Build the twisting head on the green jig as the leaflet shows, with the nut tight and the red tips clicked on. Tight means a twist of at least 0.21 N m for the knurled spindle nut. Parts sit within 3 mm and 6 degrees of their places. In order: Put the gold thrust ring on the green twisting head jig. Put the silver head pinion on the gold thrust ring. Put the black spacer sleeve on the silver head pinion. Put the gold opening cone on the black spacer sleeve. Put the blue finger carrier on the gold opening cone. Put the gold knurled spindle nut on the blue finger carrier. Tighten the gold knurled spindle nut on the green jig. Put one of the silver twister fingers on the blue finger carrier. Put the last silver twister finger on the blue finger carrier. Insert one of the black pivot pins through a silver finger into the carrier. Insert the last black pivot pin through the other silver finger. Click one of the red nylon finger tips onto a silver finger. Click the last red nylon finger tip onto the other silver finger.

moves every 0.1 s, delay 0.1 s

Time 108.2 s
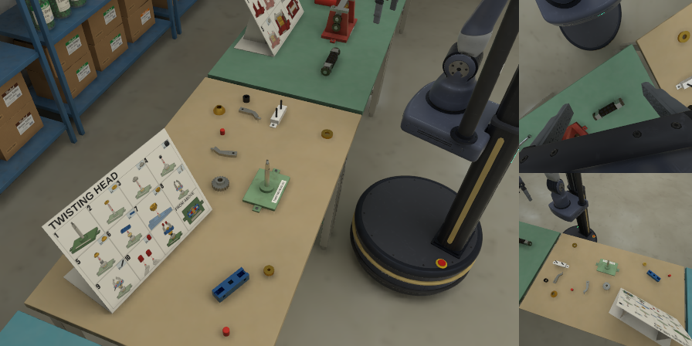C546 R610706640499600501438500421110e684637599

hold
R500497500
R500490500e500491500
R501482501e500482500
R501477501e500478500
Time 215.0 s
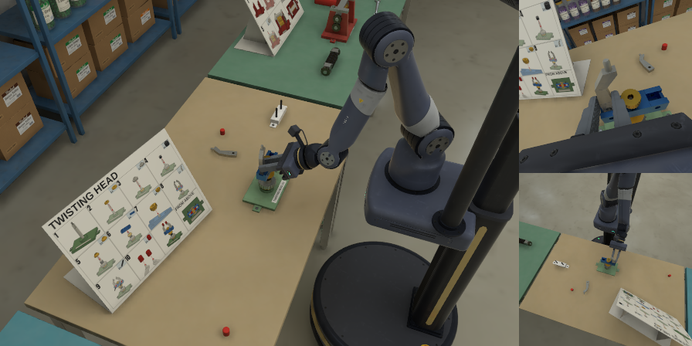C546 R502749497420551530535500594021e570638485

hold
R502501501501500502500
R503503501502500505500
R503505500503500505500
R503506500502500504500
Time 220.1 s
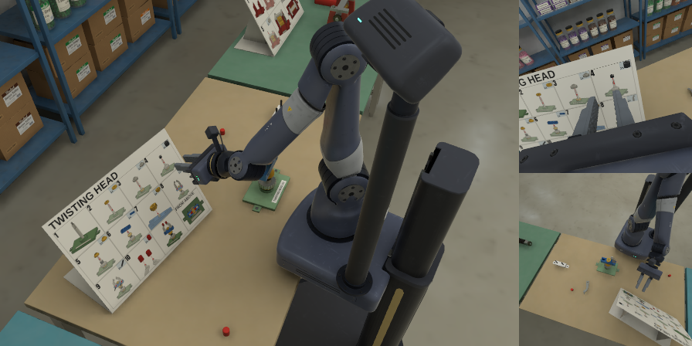C546 R448722472423544547552500585026e539626452

hold
R505497503494503502516
R511495507486508503500
R519499515477514506500
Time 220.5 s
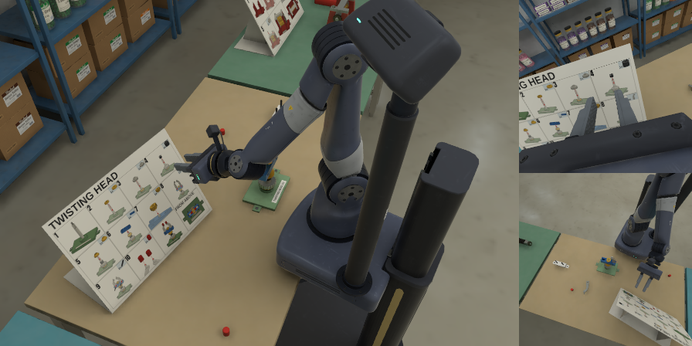C546 R449721473424545547555506583035e540626453

R524506520469520508500
R525512522465525508500
R522515522464528509500
R519517522464530509500
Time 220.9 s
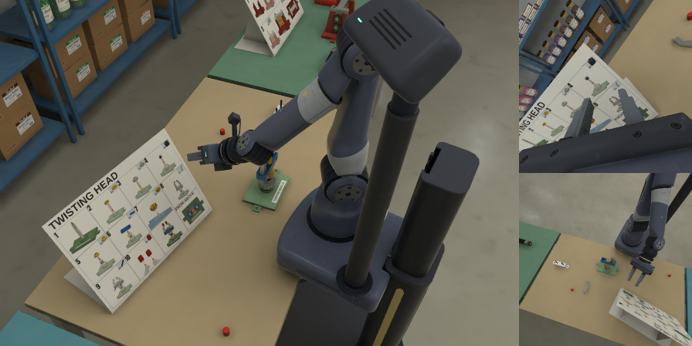C546 R459724481433559545574546549042e551624455

R517518520466531508500
R515517519468533507500
R514518519470535506500
R513518519471537506500
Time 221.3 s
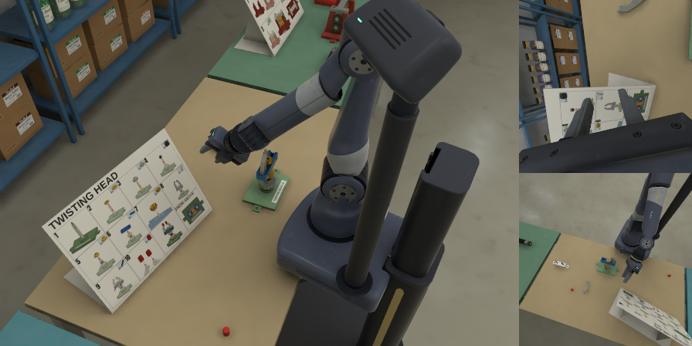C546 R466732490445573540574565483042e552624455

R512517518472537505500
R511517517474539505500
R510517517476541504500
R509517517478541503500
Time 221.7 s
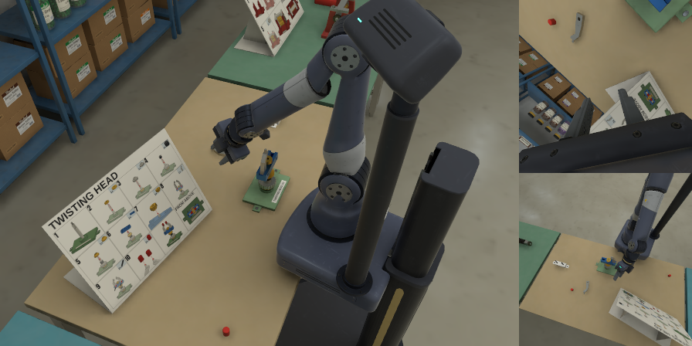C546 R471740498461585534541550424042e546625458

R509517517480543502500
R508516518482545501500
R508516518484545501500
R507516517487545500500
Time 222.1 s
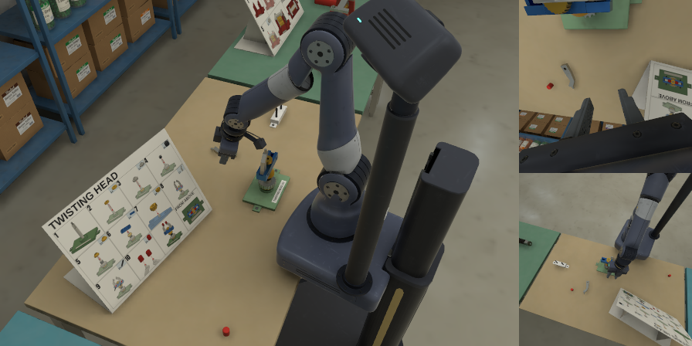C546 R474747506478594528480523405042e536627464

R506515517489546499500
R506515518491547498500
R505515518493546498500
R504515519495547497500
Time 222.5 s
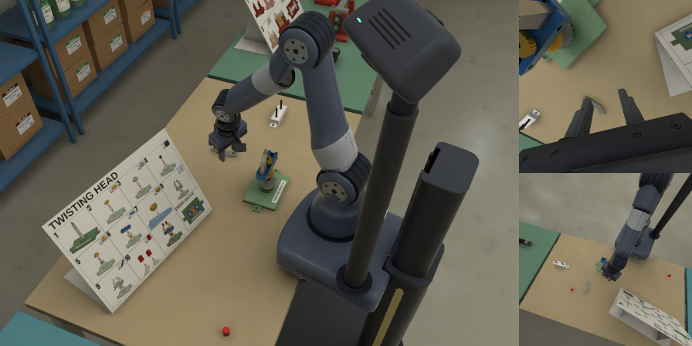C546 R477754513497598520423511437042e526631472

R504514519497547496500
R503514519499548494500
R502514520502548493500
R501514521505546493500
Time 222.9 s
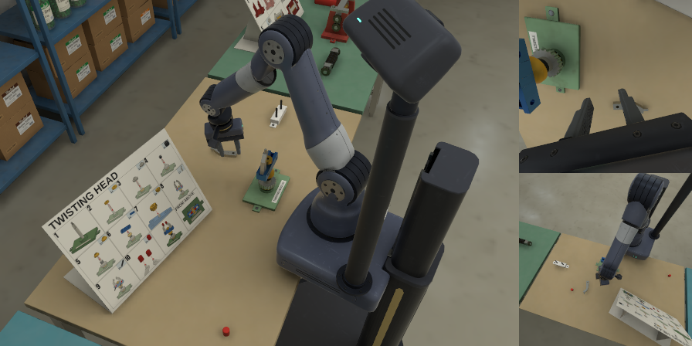C546 R478760522516598512401515503042e515638482

R500514521506546492500
R499514522508546491500
R497513523511546490500
R495513524513544489500
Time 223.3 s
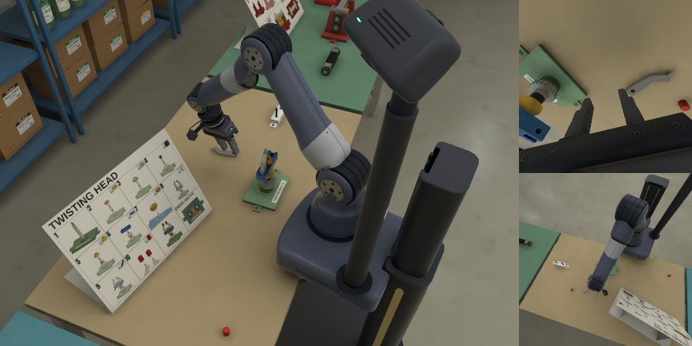C546 R477767531534594504429523567042e505649493

R493513525514543488500
R491514525516541488500
R490514523516537488500
R493514516513527491500
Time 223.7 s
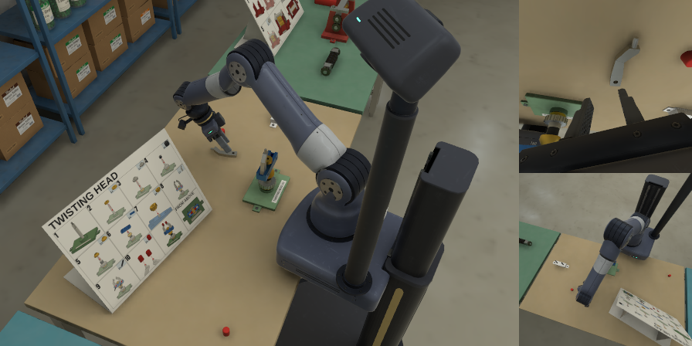C546 R473773542550586496488511599042e495665503

R497513508509517494500
R499507502505508497500
hold
R501499500
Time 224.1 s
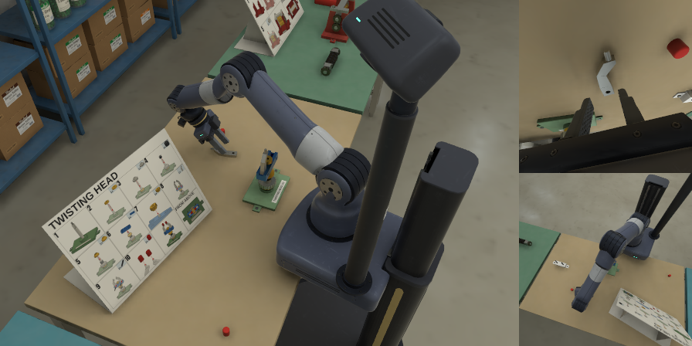C546 R472777546556583494511500599042e491677507

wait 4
R501499499
hold
hold
R501500499
hold
R503504500
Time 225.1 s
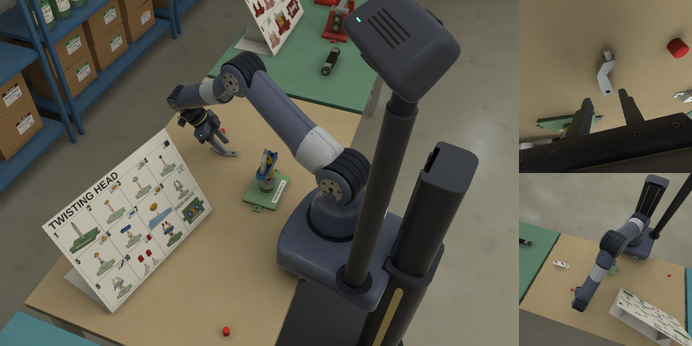C546 R472777545556583494511500599042e491676507

R507512502
R508518502
R504517501
R501512499
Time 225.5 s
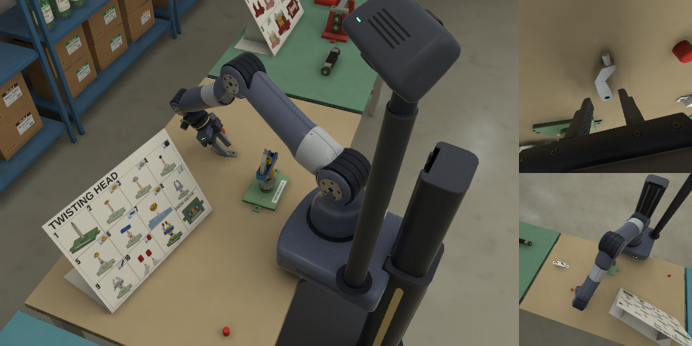C546 R474782546556583494511500599042e490679509

R501505499
hold
R501500500
hold
R501500500500500500460
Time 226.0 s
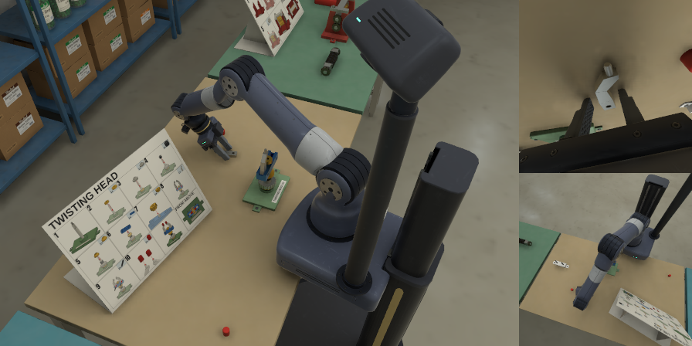C546 R474785546556583494511500599042e490681509

hold
hold
hold
hold
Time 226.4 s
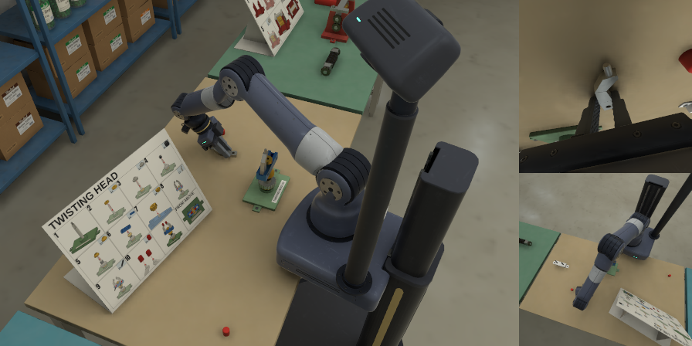C546 R474785546556583494511500599021e490681509

hold
R501496499
R501491499
R502482498496495501500
R506474495489485501500
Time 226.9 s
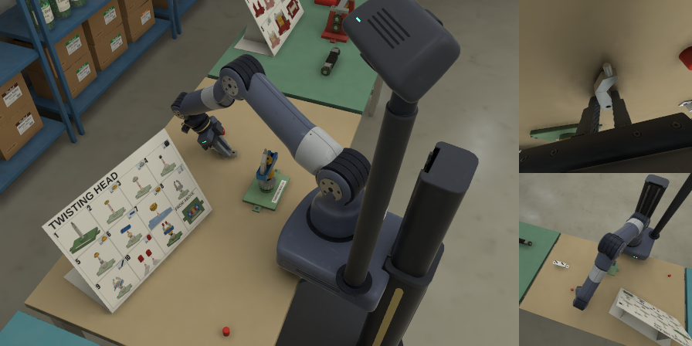C546 R474783546556583494510500599021e490679509

R513469490480475501500
R520468483473466501500
R524470479468462502500
R524474479467461503500
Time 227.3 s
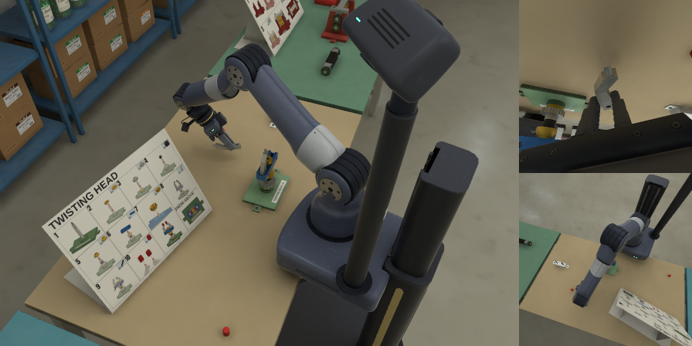C546 R479771542557582492475527593021e495669505

R523476481466461504500
R522475481465460504500
R521476482466461505500
R521476482465462505500
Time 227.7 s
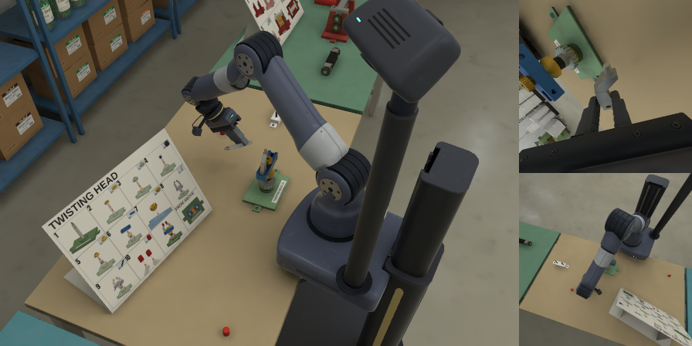C546 R489761533560579486431560540021e501658501

R522475482464462506500
R521475482464463507500
R522474481464463507500
R523473481464463508500
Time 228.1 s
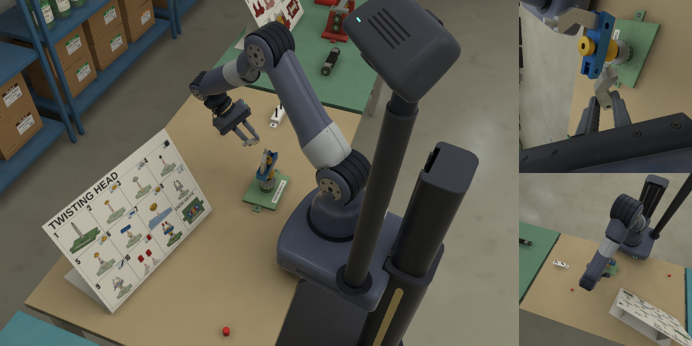C546 R498750525563576481424554465021e508649496

R523475480466466508500
R522482481472472507500
R518493485478479505500
R511506491483485504500
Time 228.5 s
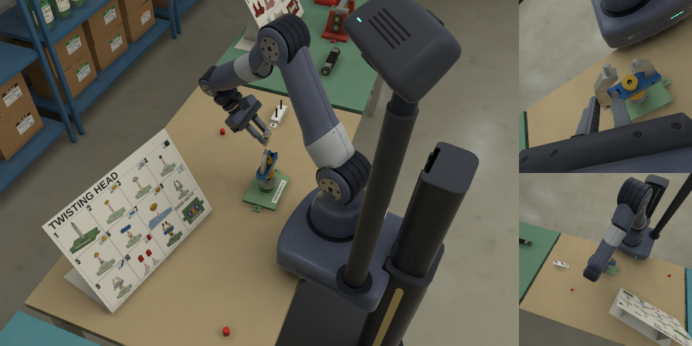C546 R507741517565572477451517414021e515641490

R505510496490491502500
R502506499
hold
hold
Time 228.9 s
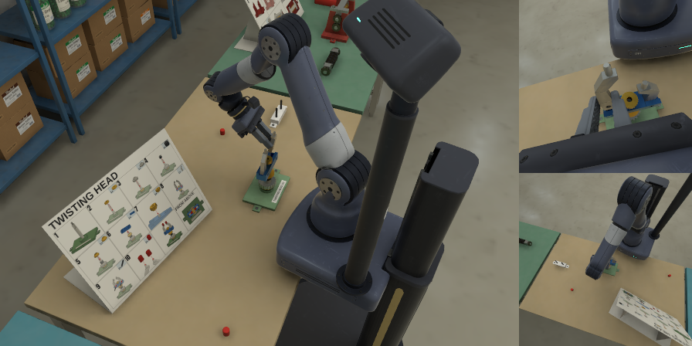C546 R510743514566571475465500406021e515641490

R500499500
hold
R501500500
R501505500
R502510501
R502510501499500500500
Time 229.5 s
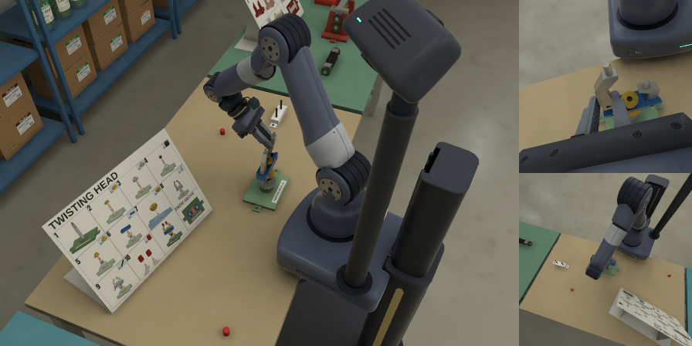C546 R510744514566571475465501406021e515642491

R501507500
R501503498500500501500
R502501497
R503500497
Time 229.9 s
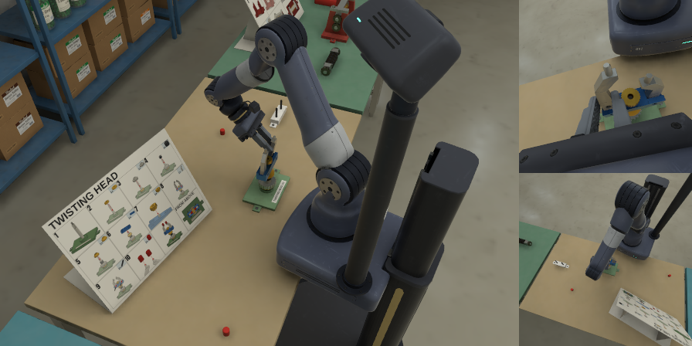C546 R511748514566571475465500406021e513643492

hold
R500500499499500498500
R498502500498500496500
R498503500497500494500
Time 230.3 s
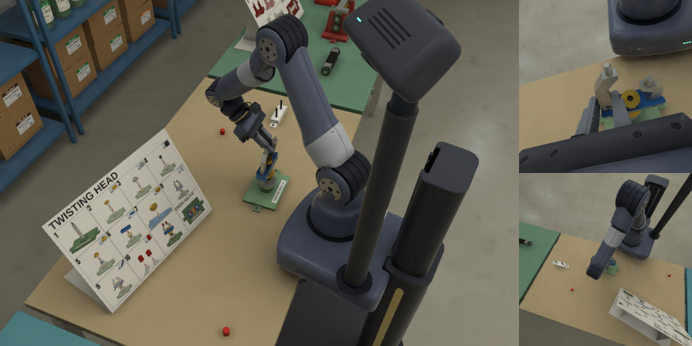C546 R511748514567570475465500406021e513643492

R498503500497501493500
R499502500498501495500
hold
hold
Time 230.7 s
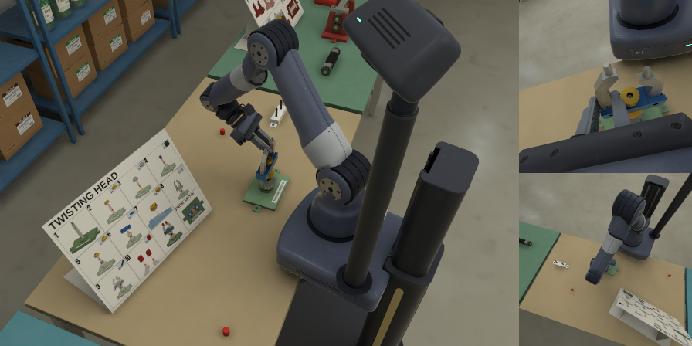C546 R510750514573563473465500406021e508648495

R499502500499500497500
R499505500497500494500
R499506500497500495500
R499505500498500497500
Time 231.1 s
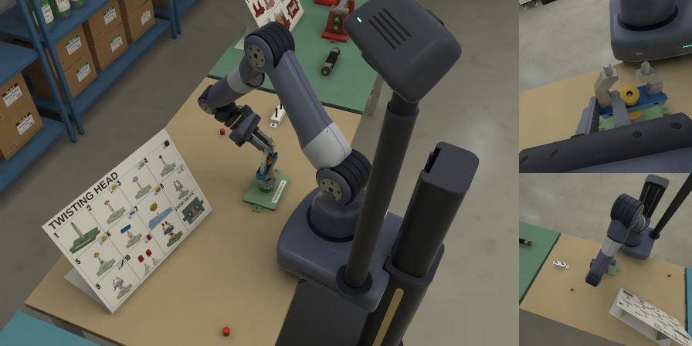C546 R510751515576559472465500406021e506651497

R500504500
R500503500
R500502500
hold
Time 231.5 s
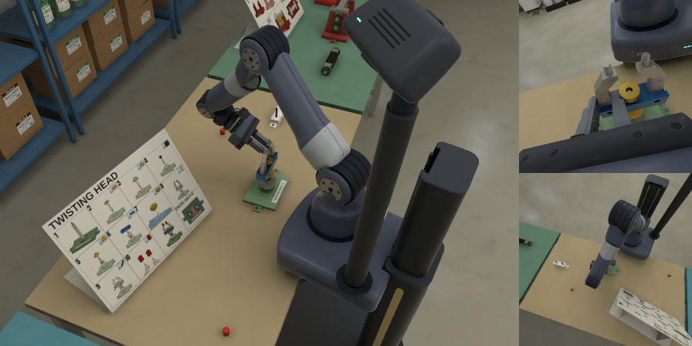C546 R510753515577556471465499406021e504653498

hold
R500501500501500500510
R500501500501500500505
hold
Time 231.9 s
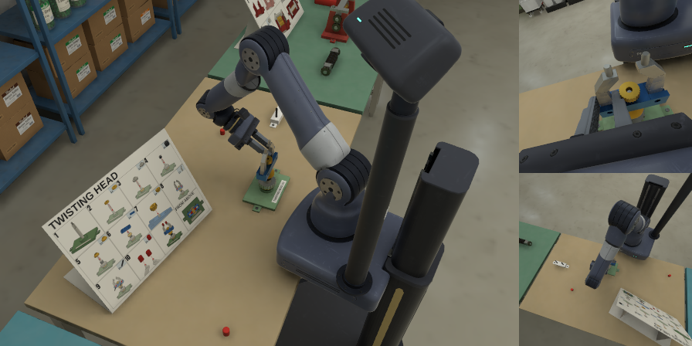C546 R510753515578556471465500406026e504654498

hold
R496498499
R488492502
R483488509500500501500
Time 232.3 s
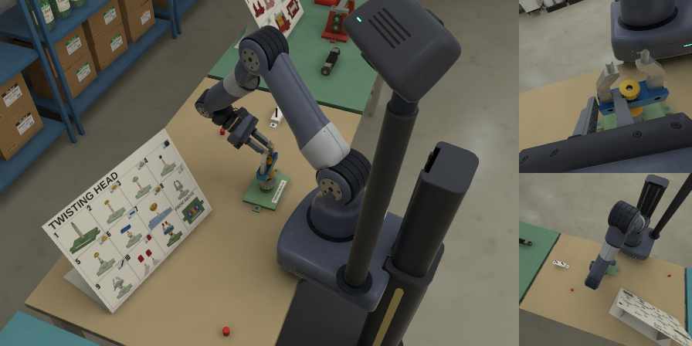C546 R508752515578556471465500406026e503654498

R483488518500498502500
R491495532500496502500
R503505547500493504500
R512512558500491505500
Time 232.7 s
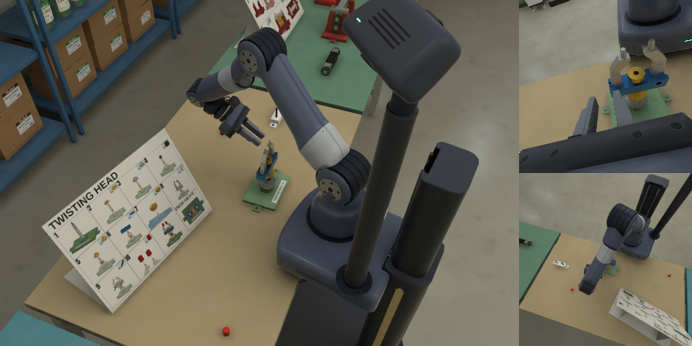C546 R502749526577558474469499405026e503656500

R516514563501489505500
R517514565501487505500
R517513566501486505500
R516512567501486505500
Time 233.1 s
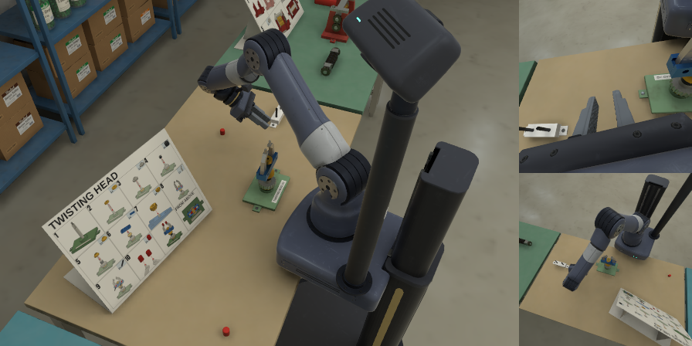C546 R508755553576564487485498401026e506662510

R515510567502486504500
R514510564502487503500
R513512561502488502500
R510515547501491501500
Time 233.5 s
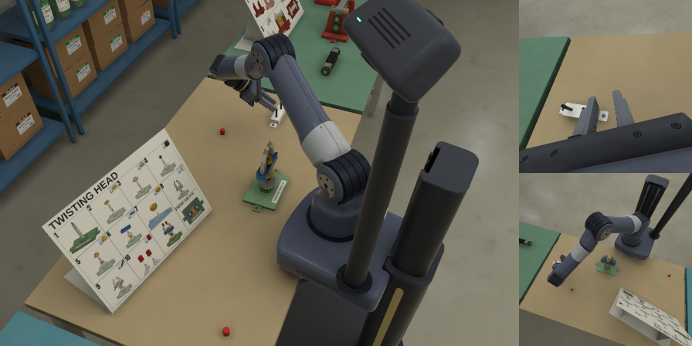C546 R514759581574568502504499400026e510671521

R506518529501494501500
R503515512
R501507503501498500500
hold
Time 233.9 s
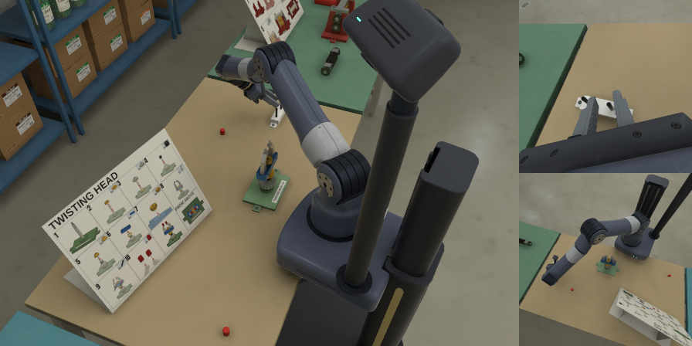C546 R516766593573568507511499401026e511680527

hold
hold
R501507499
R502514500
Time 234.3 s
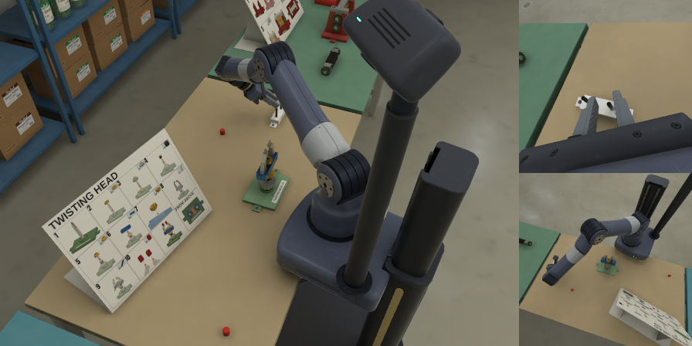C546 R516766593573568508512500401026e511680527

R502515500
R502512499
R501507499
hold
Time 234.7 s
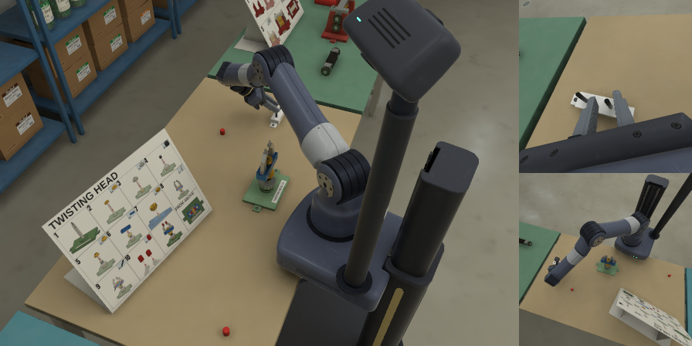C546 R517772593573568508512500401026e510684528

hold
hold
R501499499500500500474
hold
hold
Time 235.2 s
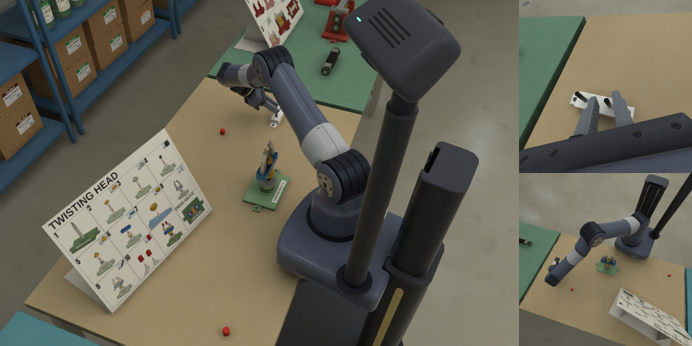C546 R517773593573568508512500401019e510685529

hold
hold
hold
R500497499
R500492499
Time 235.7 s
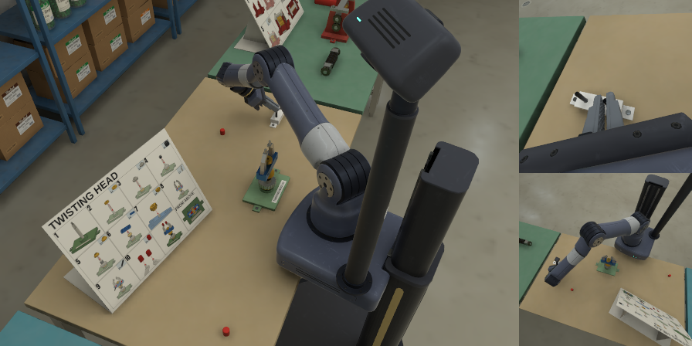C546 R517773593573568508512500401007e510685529

R501486499
R501481499500500501500
R501476494501502505500
R503473485501505513500
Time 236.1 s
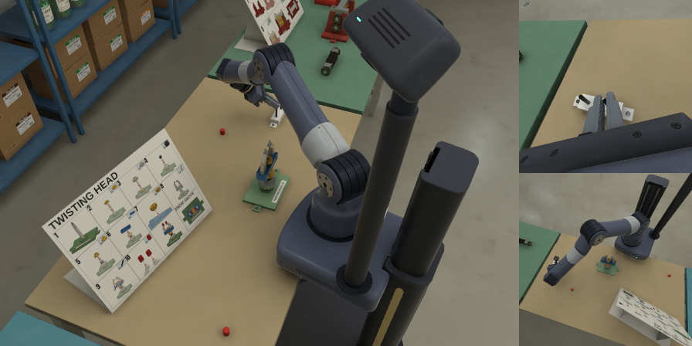C546 R517767593572568508512500401007e511681527

R506476473501509520500
R508486461500512525500
R508494455498514528500
R507497454497516530500
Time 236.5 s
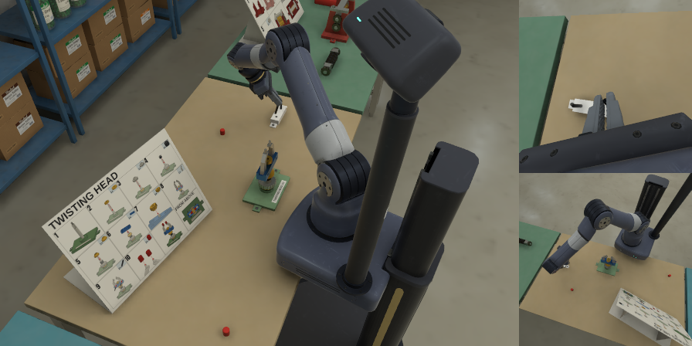C546 R519759582552585502500503400007e521661519

R506498456496517530500
R506498457494517529500
R506498459492516529500
R505498460491516528500
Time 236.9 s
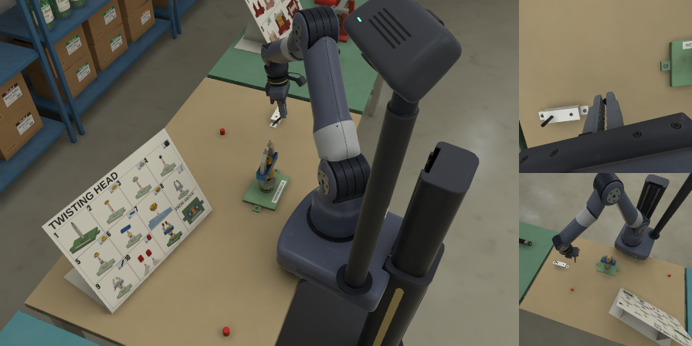C546 R522758563511599489477492403007e536645509

R505497461489516527500
R505495461487516527500
R505494461486515527500
R506493460485514526500
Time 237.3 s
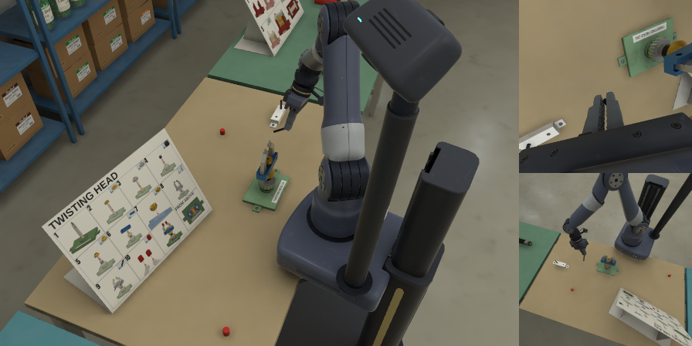C546 R524757546467591477463465414007e549639505

R507492459484513525500
R509490456482512526500
R510491455481510525500
R511494455482508522500
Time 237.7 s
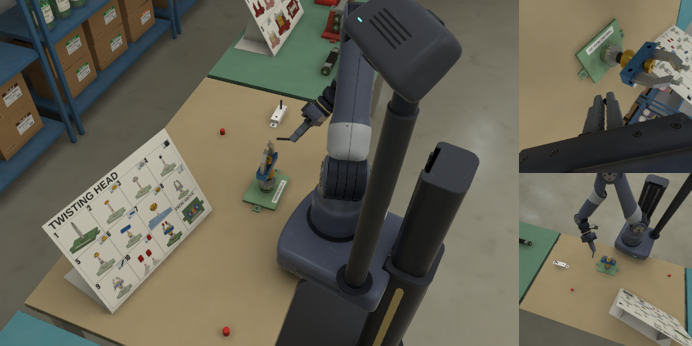C546 R527754527430564468468432434007e562641507

R509501464486506516500
R505508479492503509500
R502510490496500504500
hold
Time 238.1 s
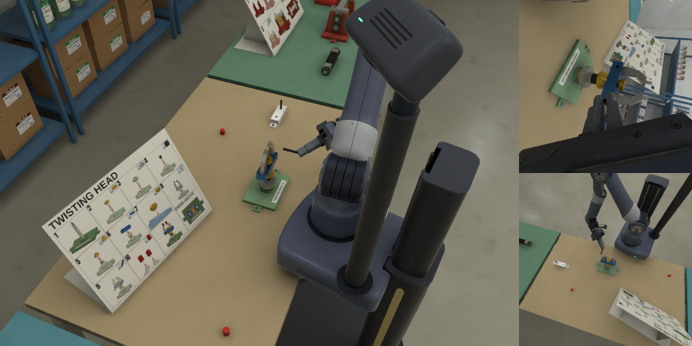C546 R531754513414538466481414452007e575650515

hold
hold
hold
hold
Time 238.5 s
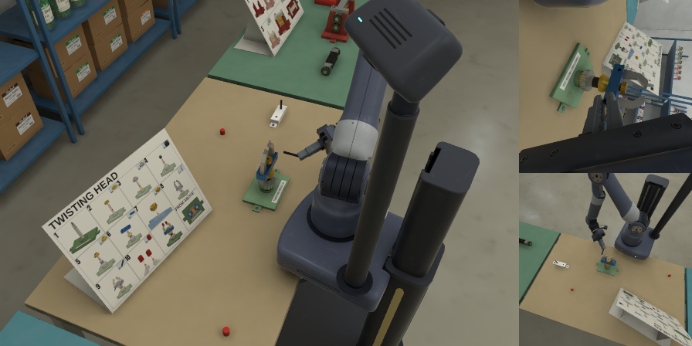C546 R531755512414536465483413453007e576652516

R499501500
hold
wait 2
R498503493
R495506488500499500500
